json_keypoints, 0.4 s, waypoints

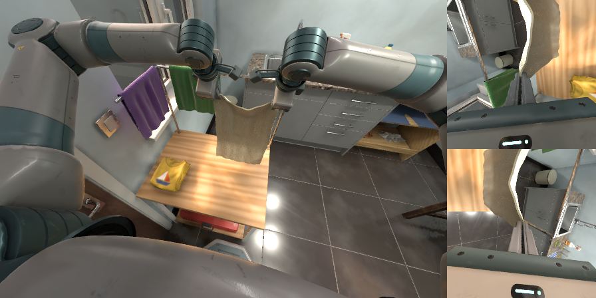R 623 -50 1296, 59 0 -81, 81 1 59, 3. L 622 165 1296, 59 1 -81, -81 0 -59, 4. Base. Head 14 52. Camera 129 19 1620, 59 15 -79, 24 -97 0
{"right": {"points": [551.5, -49.8, 1392.4, 613.4, -49.7, 1289.0, 631.9, -49.5, 1302.6]}, "left": {"points": [551.5, 164.2, 1392.6, 612.6, 165.1, 1288.6, 631.9, 165.2, 1302.6]}, "base": [0.0, 0.0, 0.000], "head": [0.246, 0.907]}

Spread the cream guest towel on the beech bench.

{"right": {"points": [553.4, -49.8, 1391.6, 616.0, -49.7, 1288.7, 632.6, -49.5, 1300.8]}, "left": {"points": [553.3, 164.1, 1391.6, 613.6, 165.0, 1287.1, 634.1, 165.1, 1302.0]}, "base": [-0.1, 0.0, 0.000], "head": [0.249, 0.907]}
